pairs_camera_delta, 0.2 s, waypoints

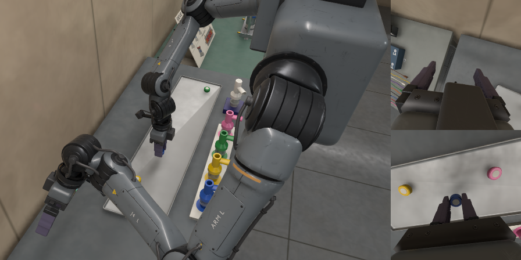R -128 73 1296, -10 72 69, 29 -64 71, 29. L -356 214 879, -48 78 39, 5 -42 91, 94. Base. Camera 1010, 9 -72 -68

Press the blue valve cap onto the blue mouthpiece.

R: position x=+31 y=+11 z=-40 rotation rx=+0.0 ry=-0.3 rz=-0.4 grip=-29 | L: position x=+0 y=+0 z=+0 | base forward=+0 left=+0 turn_left=+0.0
